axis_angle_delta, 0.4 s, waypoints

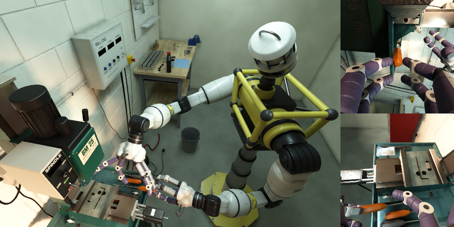R 845 328 163, 28 59 -76, 94 -32 10, 202, tips 29 -158 208, 29 164 206, -29 -3 223, -29 -164 206. L 672 275 35, 91 -41 -12, 13 -2 99, 26, tips 29 27 233, 29 -25 232, -29 -24 232, -29 24 232. Camera 595 816 1065, -1 -76 -64, -100 2 0

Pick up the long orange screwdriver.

right position: 0.0 0.0 0.0; rotation: 0.81 0.35 0.47 0.1; thumb: 0.0 0.0 0.0; index: 0.0 0.0 0.0; middle: 0.0 -0.1 0.0; ring: 0.0 0.0 0.0
left position: 0.2 0.0 0.0; rotation: 0.50 0.08 0.86 0.2; gripper: 4.1; thumb: 0.0 0.6 0.2; index: 0.0 -0.9 0.3; middle: 0.0 -0.8 0.3; ring: 0.0 0.9 0.3
